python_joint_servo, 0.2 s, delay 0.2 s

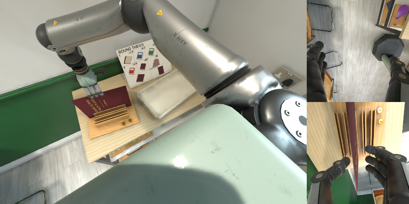R joints 105 -3 -116 67 -71 24 -9, 592 29 1052, 0 -1 -100, -98 17 0, 30, tips 0 -25 145, 23 23 147, 0 23 146, -23 23 146. L joints 138 11 120 107 39 34 -121, 389 582 1131, 0 0 -100, 0 -100 0, 126, tips 0 76 145, 23 -74 147, 0 -74 147, -23 -74 147. Torso joints 841. Base. Head -32 58. Camera 114 -28 1553, 44 -28 -85, -52 -85 1
right.servo_j([1.830, -0.051, -2.030, 1.171, -1.238, 0.415, -0.165])
right.gripper.move(0.030)
right.move_thumb(0.000, -0.025, 0.145)
right.move_index(0.023, 0.023, 0.147)
right.move_middle(0.000, 0.023, 0.146)
right.move_ring(-0.023, 0.023, 0.146)
left.servo_j([2.407, 0.184, 2.091, 1.866, 0.673, 0.600, -2.111])
left.gripper.move(0.126)
left.move_thumb(0.000, 0.076, 0.145)
left.move_index(0.023, -0.074, 0.147)
left.move_middle(0.000, -0.074, 0.147)
left.move_ring(-0.023, -0.074, 0.147)
torso.move(0.841)
base.move(0.000, 0.000, 0.000)
head.move(-0.551, 1.017)

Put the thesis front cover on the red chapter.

right.servo_j([1.830, -0.050, -2.030, 1.171, -1.238, 0.415, -0.165])
right.move_index(0.023, 0.024, 0.146)
base.move(0.000, 0.011, 0.000)
head.move(-0.549, 1.017)
